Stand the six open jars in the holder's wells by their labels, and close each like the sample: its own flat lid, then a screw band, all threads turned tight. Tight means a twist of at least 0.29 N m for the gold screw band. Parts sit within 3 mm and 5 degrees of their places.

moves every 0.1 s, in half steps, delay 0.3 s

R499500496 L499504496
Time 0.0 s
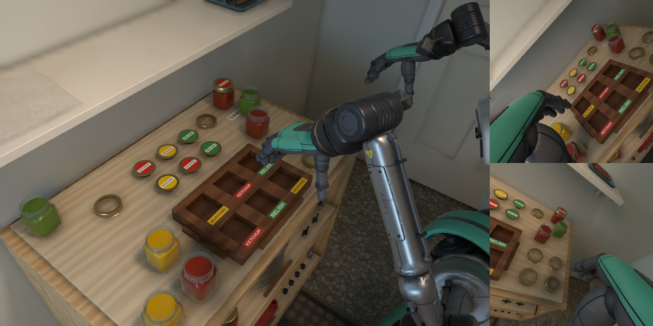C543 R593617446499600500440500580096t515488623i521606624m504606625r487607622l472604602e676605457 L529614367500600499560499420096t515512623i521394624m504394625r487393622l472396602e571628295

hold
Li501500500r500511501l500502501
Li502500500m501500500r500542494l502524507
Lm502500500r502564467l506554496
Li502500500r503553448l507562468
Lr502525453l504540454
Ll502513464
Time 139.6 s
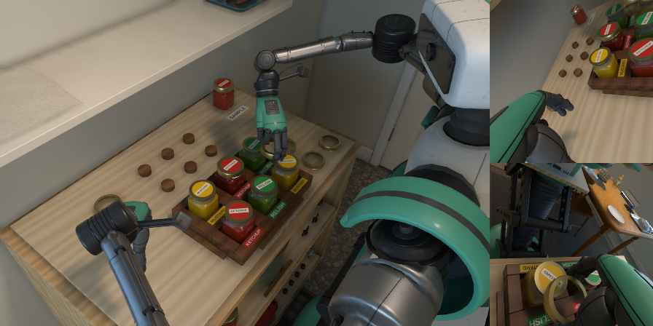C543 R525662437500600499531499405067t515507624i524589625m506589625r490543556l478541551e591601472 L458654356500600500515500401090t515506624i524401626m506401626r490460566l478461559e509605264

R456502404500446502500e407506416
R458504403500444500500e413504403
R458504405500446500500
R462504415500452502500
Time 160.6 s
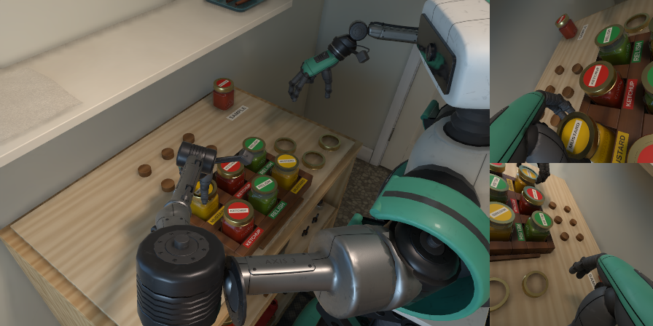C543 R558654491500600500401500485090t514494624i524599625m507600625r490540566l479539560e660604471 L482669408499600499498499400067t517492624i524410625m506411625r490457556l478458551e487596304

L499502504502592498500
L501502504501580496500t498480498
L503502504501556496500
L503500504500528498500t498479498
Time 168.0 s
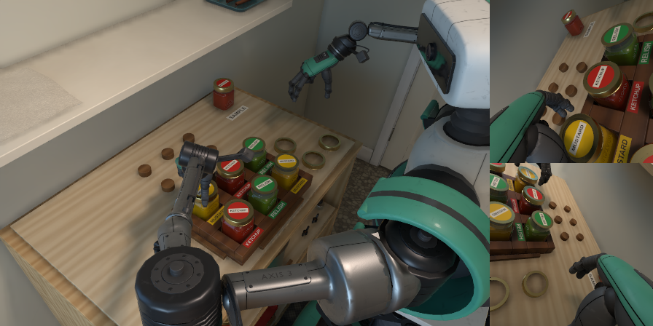C543 R558654491500600500401500485090t514494624i524599625m507600625r490540566l479539560e660604471 L482670408500600500544500410084t515503624i524404625m506404625r490459563l478460557e487604302

L500502502500394500500
L500502500498394500500
L502502500498394500500r500501501l501501501e504508599
L502502500498408500500
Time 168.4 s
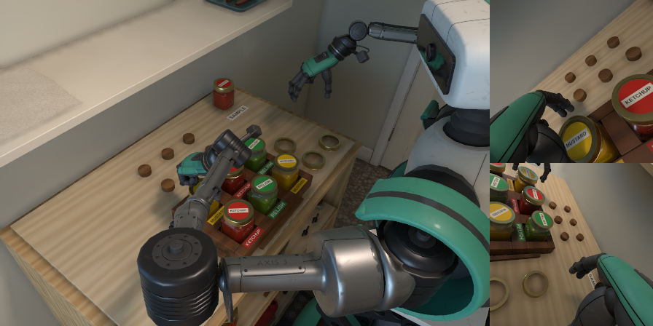C543 R558654491500600500401500485090t514494624i524599625m507600625r490540566l479539560e660604471 L482670409500600501593500463084t515503624i524404625m506404625r490459565l478460559e485605314

L502502500498426500500
L502502500498454500500
hold
hold
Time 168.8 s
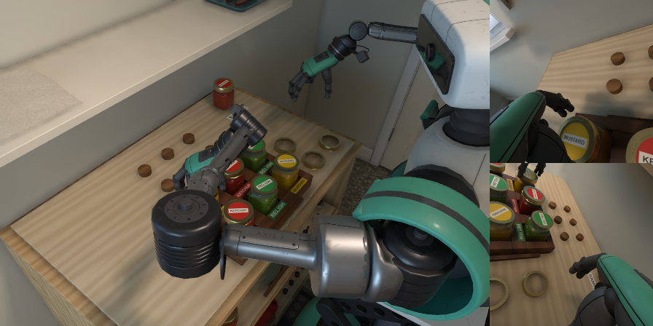C543 R558654491500600500401500485090t514494624i524599625m507600625r490540566l479539560e660604471 L482669409500600501597500523084t515503624i524404625m506404625r490460566l479461560e487608331

hold
L505504495t500499500i499502500m500502500
L509504490t500493500i499508500m500507500
L505504491500502500500t500488500i500512500m500512500
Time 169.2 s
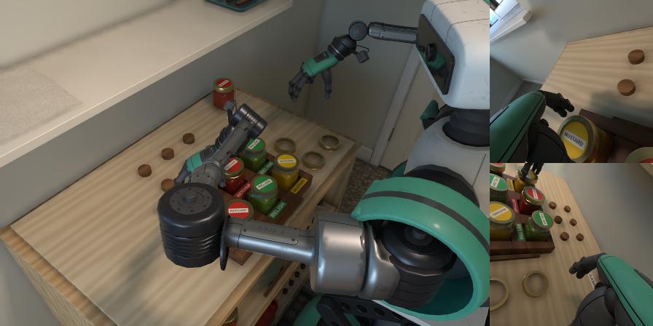C543 R558654491500600500401500485090t514494624i524599625m507600625r490540566l479539560e660604471 L482669409499600500597500526084t515503624i524404625m506404625r490460566l479461560e487609333

L501502496500510500500t500491501i500505501m500504500r500500499l500500499
L502502500500526498500t501481500i499509501m500508499r500500497l500500497
L500502502500544498500t501469497i499515500m500513498l501500497e495482466
L498504500500568500500t501467495i499519499m500516497r500500497
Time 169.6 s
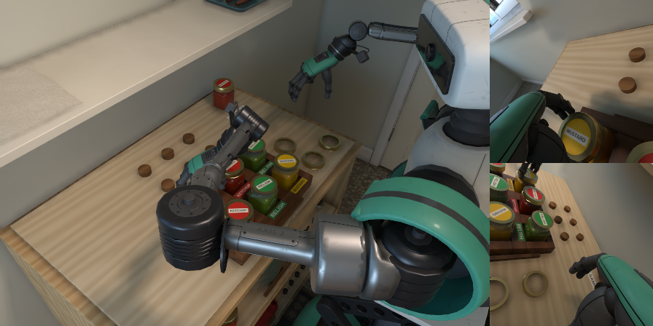C543 R558654491500600500401500485090t514494624i524599625m507600625r490540566l479539560e660604471 L483670407499600500597501523069t515495625i524410625m506411625r490460566l479461560e487609332

L498504500500592500500t502466494i499521498m500518497r500500497l501499497
L498504500500602500500t503466494m500518497e497484407
L498502500500604500500r500500497
L498502500500606500500t503465494r500499497l500500498
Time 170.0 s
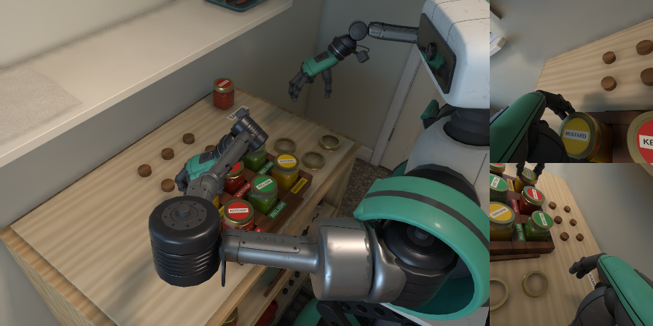C543 R558654491500600500401500485090t514494624i524599625m507600625r490540566l479539560e660604471 L483670408500600499594500467066t514492625i524411625m506412625r490460562l479461556e485606320

L498504502502604500500t503467494i499519499m500516497l500500498e510488436
L498504502502594498500t502468495i499518499m500515498r500499497l500500498e508478460
L498502502502584498500t502469495i499517499m500514498l500499498
L498502502502578500500t502473497i499515500m500512499r500499498
